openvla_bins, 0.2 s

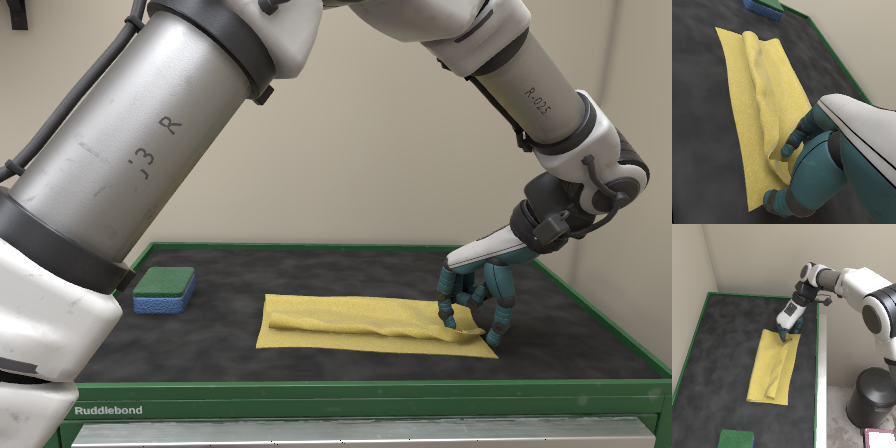R 165 126 669, -2 96 27, -75 -19 63, 26, tips 15 18 124, 15 75 126, 6 44 74, -10 40 66. Camera 324, 3 -96 -28

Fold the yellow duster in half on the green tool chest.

137 131 119 122 130 121 69 128 128 128 128 128 128 128 128 128 128 128 128
